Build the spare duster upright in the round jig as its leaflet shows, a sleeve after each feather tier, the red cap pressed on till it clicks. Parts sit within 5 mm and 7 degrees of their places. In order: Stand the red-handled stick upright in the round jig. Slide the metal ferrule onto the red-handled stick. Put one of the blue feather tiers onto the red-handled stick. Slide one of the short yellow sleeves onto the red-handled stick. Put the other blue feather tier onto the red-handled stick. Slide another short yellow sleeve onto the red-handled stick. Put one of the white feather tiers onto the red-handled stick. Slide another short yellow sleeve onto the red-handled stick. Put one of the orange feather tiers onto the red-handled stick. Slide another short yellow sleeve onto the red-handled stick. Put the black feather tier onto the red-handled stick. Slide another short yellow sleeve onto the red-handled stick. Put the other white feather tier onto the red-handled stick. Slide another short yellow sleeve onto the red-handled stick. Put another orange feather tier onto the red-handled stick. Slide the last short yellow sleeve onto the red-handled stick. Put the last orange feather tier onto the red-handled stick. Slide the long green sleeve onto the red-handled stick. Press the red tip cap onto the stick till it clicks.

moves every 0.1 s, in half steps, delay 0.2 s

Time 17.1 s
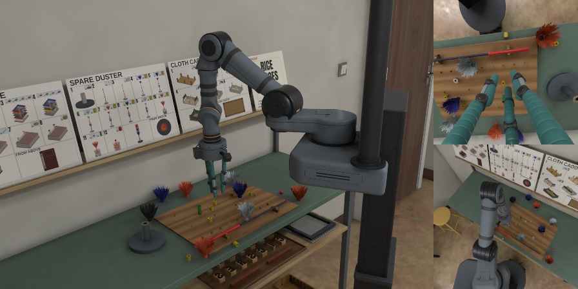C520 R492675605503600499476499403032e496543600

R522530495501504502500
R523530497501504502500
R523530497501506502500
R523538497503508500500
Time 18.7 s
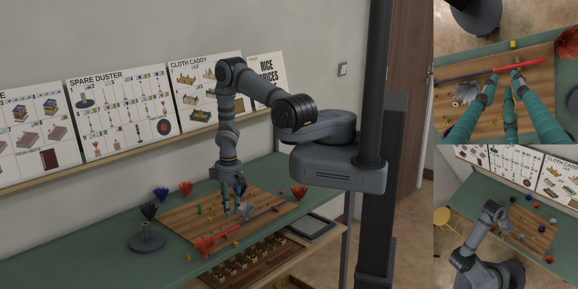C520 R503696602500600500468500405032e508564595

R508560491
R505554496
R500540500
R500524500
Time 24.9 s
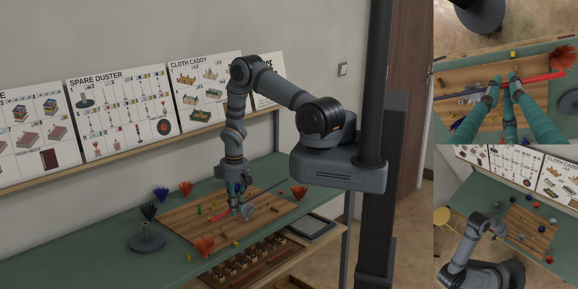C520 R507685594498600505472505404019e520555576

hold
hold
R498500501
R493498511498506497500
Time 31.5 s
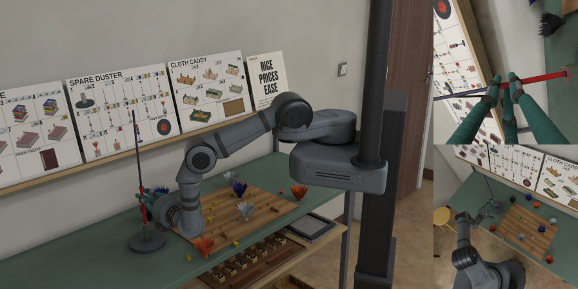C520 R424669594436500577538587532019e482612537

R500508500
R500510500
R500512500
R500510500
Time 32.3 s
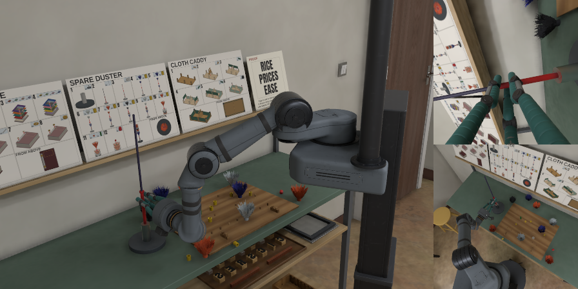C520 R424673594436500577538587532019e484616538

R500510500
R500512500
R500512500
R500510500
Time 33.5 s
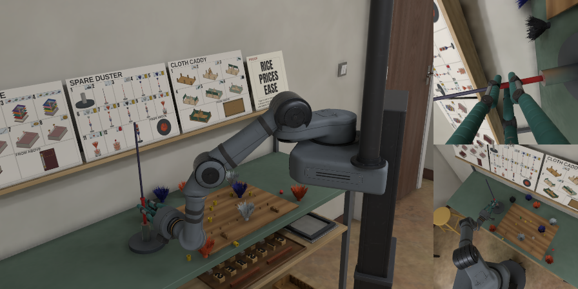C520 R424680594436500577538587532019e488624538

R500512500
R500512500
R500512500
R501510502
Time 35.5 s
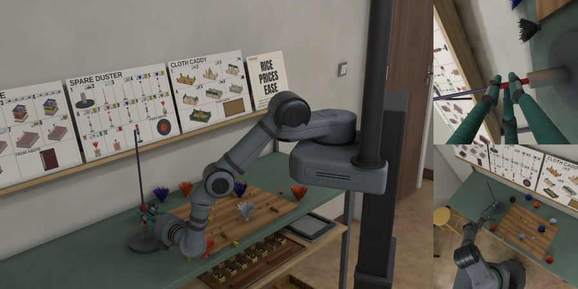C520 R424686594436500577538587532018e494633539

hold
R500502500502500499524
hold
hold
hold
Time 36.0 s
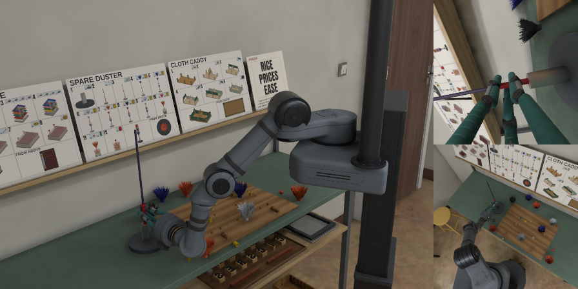C520 R424687594436499577538587532021e495633539

hold
hold
R500500500
hold
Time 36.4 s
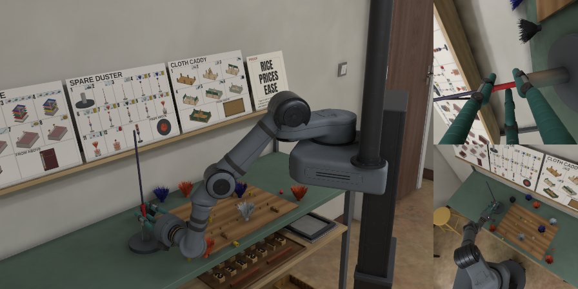C520 R424687594436499577538586532043e495633540

hold
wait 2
R505494493
R512486486
R520474474
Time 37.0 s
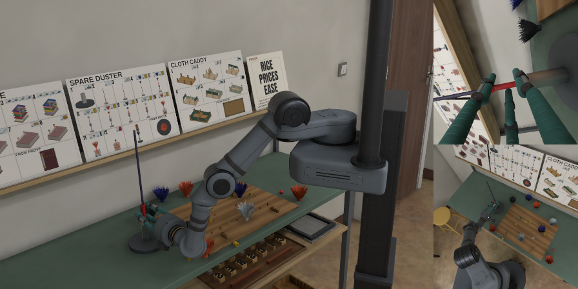C520 R424687594436499577538586532043e494632539

R528464468
R531454465497502500500
R536448472496506501496
R541452491488514501500
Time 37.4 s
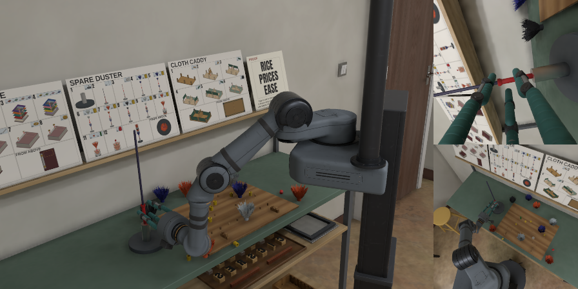C520 R429681588435500576538587532043e487621532

R549464510480522500500
R558486531469534499500
R568506548460542498500
R573518554453546499500
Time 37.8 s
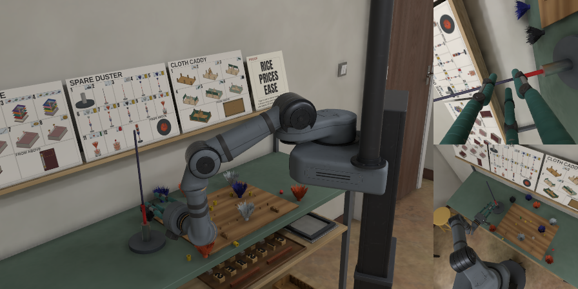C520 R439672587444510582542589517039e482604526

R574524559450548498500
R576526557450550498500
R575526556452550497500
R573526554452548497500
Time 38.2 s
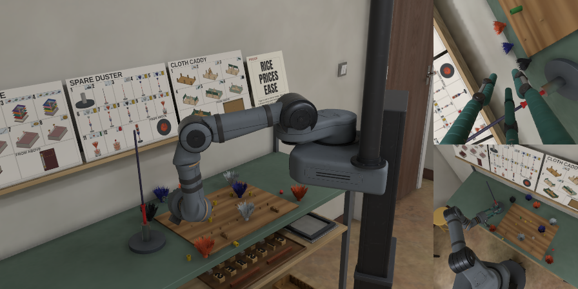C520 R454676598472540587541587473039e478585535

R575524553450548498500
R574522551452550500500
R570520550454552503500
R564518546461554508500
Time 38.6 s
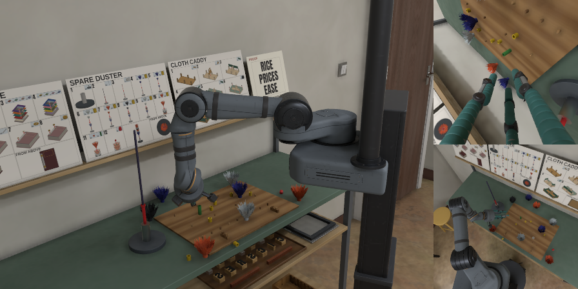C520 R470681610502569573525570433039e478570557

R560516544467556510500
R558512541471560512500
R554510539477562513500
R554508539478562515500
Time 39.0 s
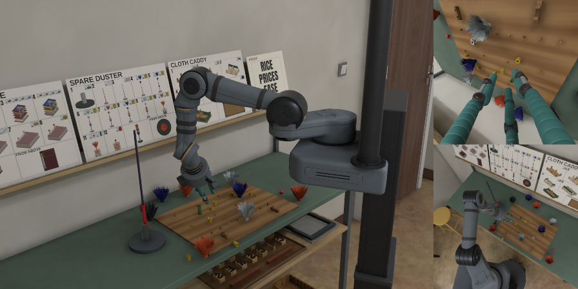C520 R484684619521586547490550414039e482563581

R554508539478562515500
R554508539480562513500
R551508539481564515500
R551508539481564515500
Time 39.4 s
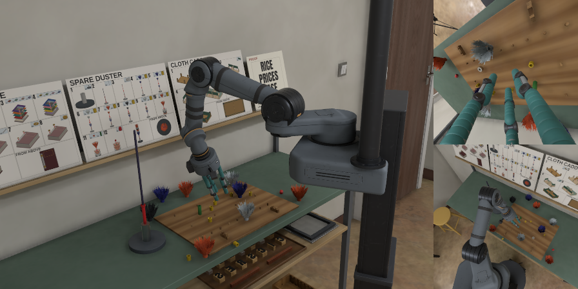C520 R496686627528594521446534423039e490560603

R551508539481562515500
R547508537480562516500
R544506534480562516500
R541506529482562516500
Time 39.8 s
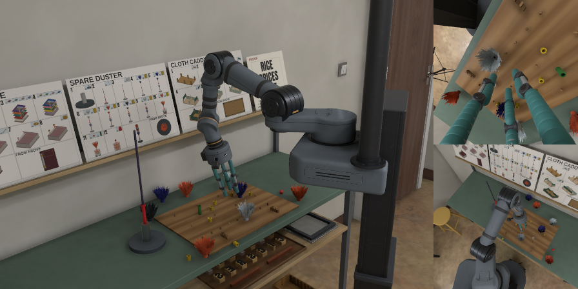C520 R506687635522597496414518452039e504560626

R533508525484562518500
R526508520486564518500
R522506518486564518500
R522506515486562518500
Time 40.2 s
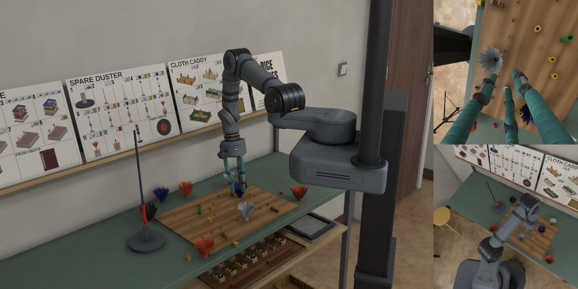C520 R514689641504597477400503496039e521561642

R521508517486564518500
R518506516486564518500
R518506516488562517500
R519506518490562516500
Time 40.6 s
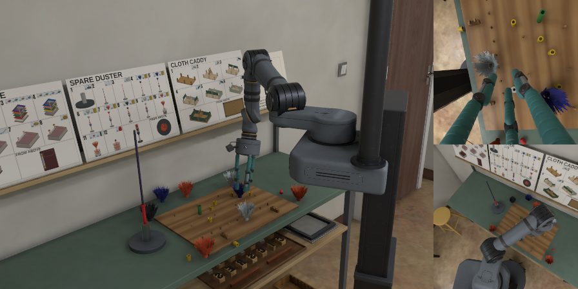C520 R519690645479594472410493542039e539565649

R518506516490562513500
R517504515491560507500
R516506513492556499500
R513506510491554489500
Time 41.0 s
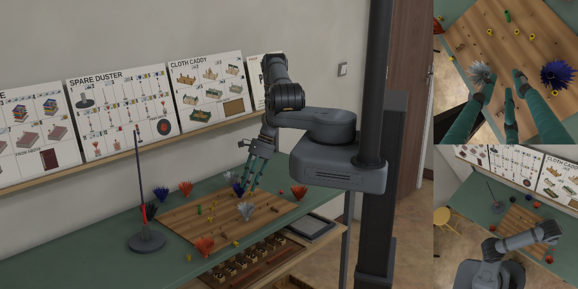C520 R523691648458588479440490579039e554569650

R512506509491554479500
R511504507491552476500
R511504507492550473500
R511504507491548472500
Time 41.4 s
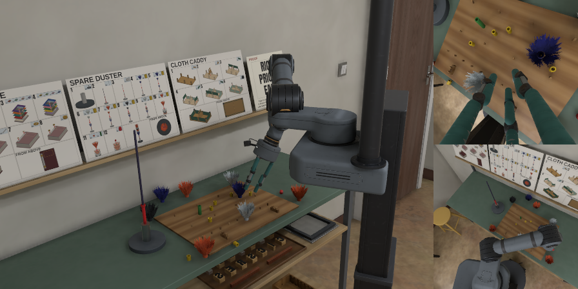C520 R526693651460591491476499597039e553567646

R511504507491548472500
R509502505493542475500
R508502504494534479500
R507502502494524487500
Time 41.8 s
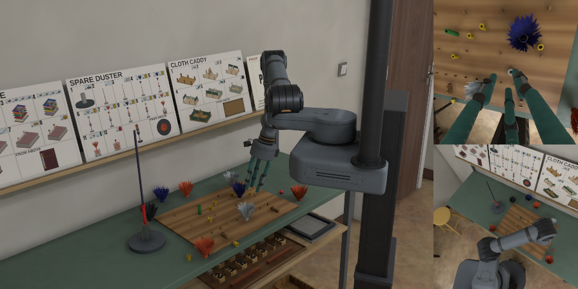C520 R528693652476597496514507599039e545563645

R505500503497514492500
R501500502499506496500
hold
hold
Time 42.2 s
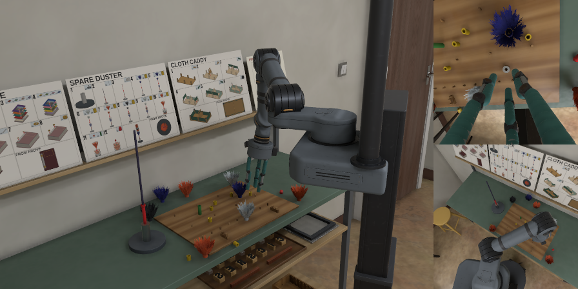C520 R530694653484599496530508595039e541562646

R500500500
R500502500
R498514501
R494528499
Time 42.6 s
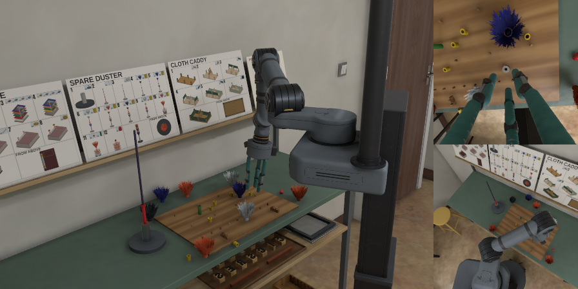C520 R529694652485599497530508595039e541563646

R492550496
R490566497
R490566497
R492554499
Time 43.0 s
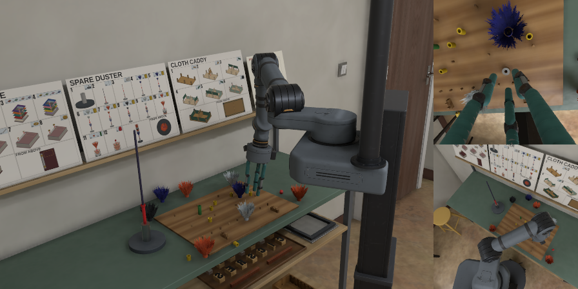C520 R528702652485599496530508595039e539573647

R494536499
R497520500
hold
hold
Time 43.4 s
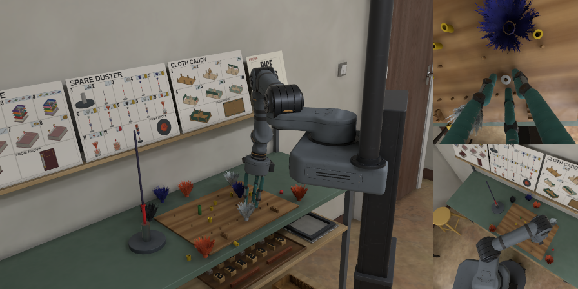C520 R527712652485599496530509595039e538581646

hold
R498500501500500500481
hold
R500502500
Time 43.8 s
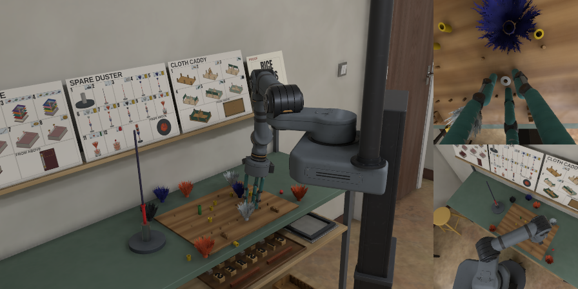C520 R527713652485599496530508595039e538581646

hold
hold
hold
hold
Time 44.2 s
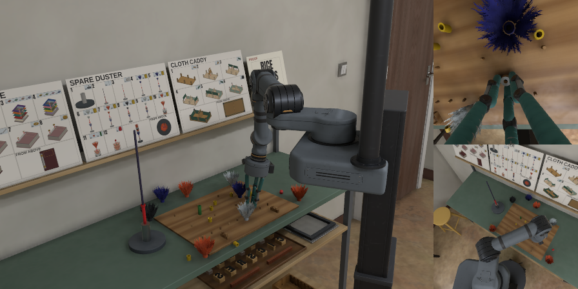C520 R527713652485599496530508595021e538582646

hold
R501492502
R501480502
R495460507
R483442514
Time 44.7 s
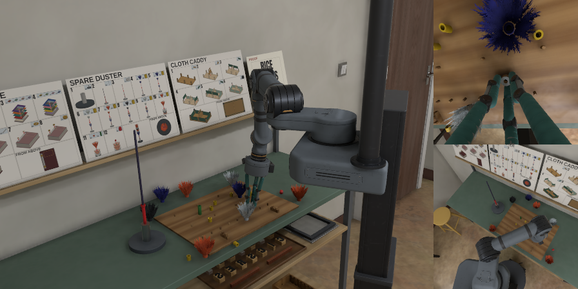C520 R527711652485599496530508595021e538580646

R468426520498498501500
R455418520
R450416514496500501500
R447416501
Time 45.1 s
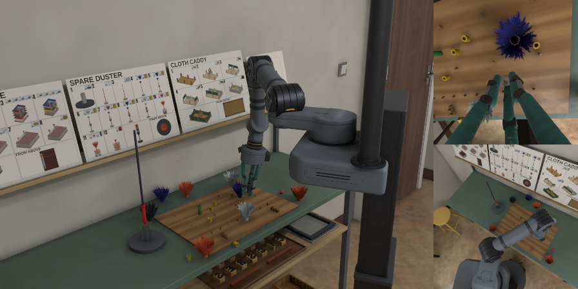C520 R520696656485599497529508595021e534565648

R449418484497498502500
R447418468497498502500
R445422456497500502500
R446424448497500502500
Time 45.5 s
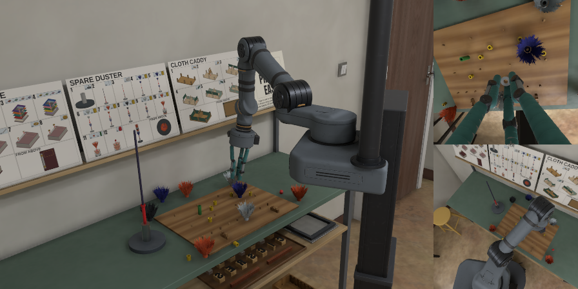C520 R509677653484599495529510595021e527548644

R444424442497498502500
R444424442496498501500
R444424442
R444426445
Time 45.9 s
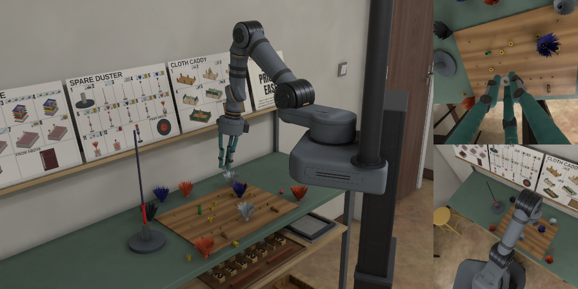C520 R497661642482598494528511595021e524534629

R441426447
R439426449
R439426451502502499500
R436426451502502496500
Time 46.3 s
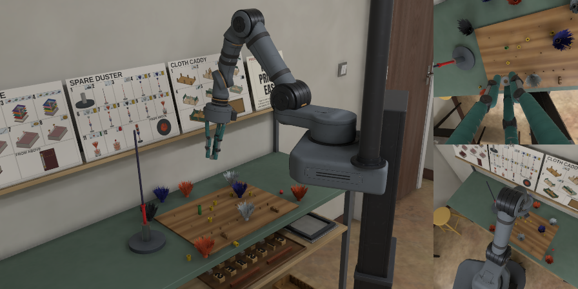C520 R485644630482598493528512595021e523524612

R433426451502502496500
R433428454503502495500
R431428455
R431428455502502499500
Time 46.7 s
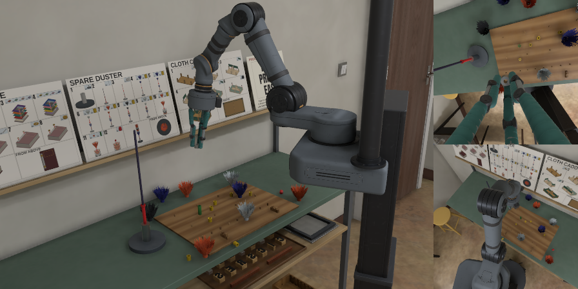C520 R471628620485599496530509595021e521520598

R431428455502502499500
R431428455
R430430453
R429432454502500499500
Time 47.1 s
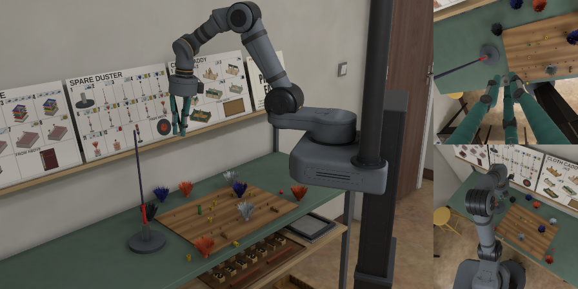C520 R457612610486599497531507595021e517520589

R429440454
R429450454
R430464456
R431474458
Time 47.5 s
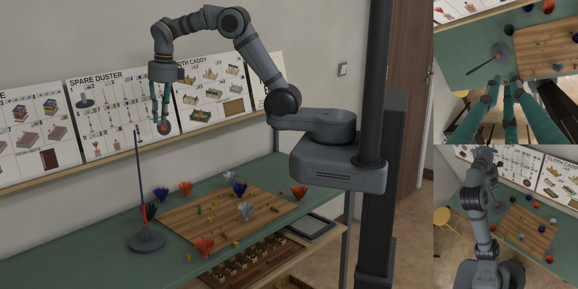C520 R442599600487599498531506595021e507524584

R439488464
R451496470
R467500480
R480502488
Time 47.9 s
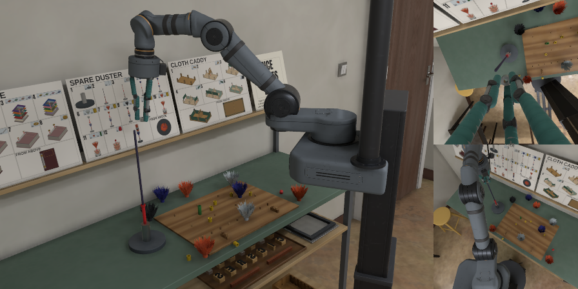C520 R430596593487599498531506595021e495533581

hold
R497500500
hold
hold
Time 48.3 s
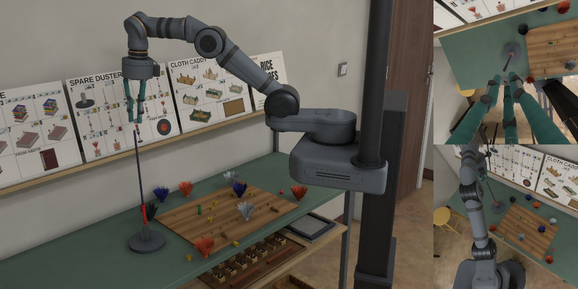C520 R427596591487599498531506595021e493536580

R498500501
R497502502
R494506502
R494508502
R494508502502500499500
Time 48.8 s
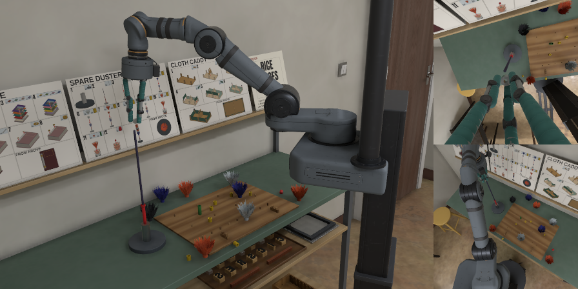C520 R426596591487599498531506595021e492537581

R494508502
R496508501
R494508502
R494508502
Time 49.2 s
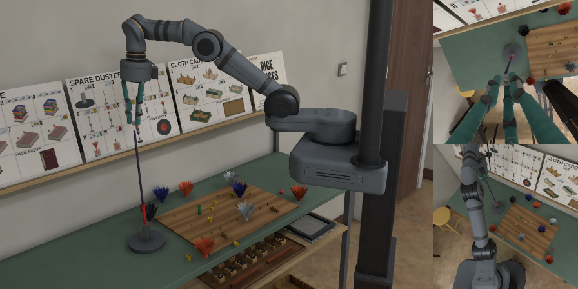C520 R425598592487599498531506595021e491538581

R494508502503500500500
R494508502
R497508500
R500510500
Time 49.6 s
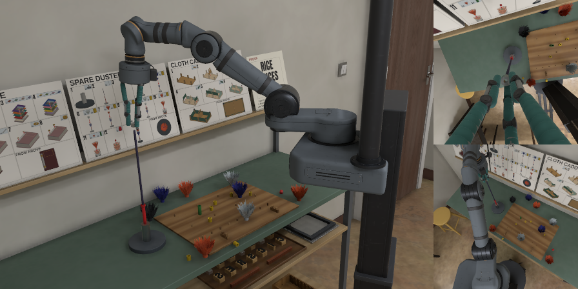C520 R424600592487599499531504595021e489540581

R500510500
R500508500
R500506500
R500504500
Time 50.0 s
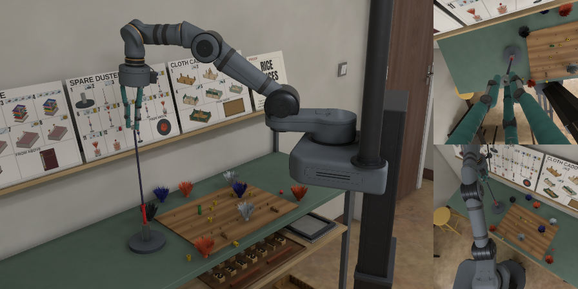C520 R424602592487599500531504595021e490539580

R500504500
R500504500
R500504500
R500506500
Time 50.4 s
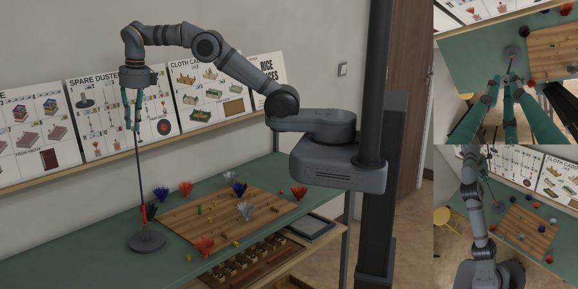C520 R424603592487599500531504595021e490539580

R500508500
R500508500
R500510500
R500510500
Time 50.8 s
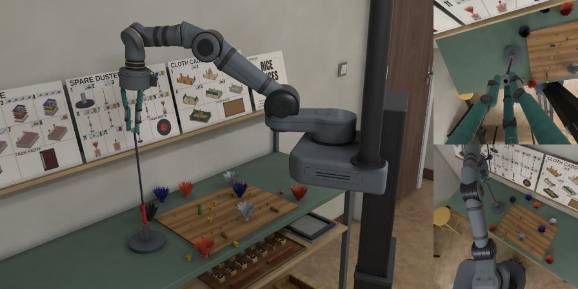C520 R424605592487599500531504595021e490538580

hold
hold
hold
R500506500
R500514500499500498500
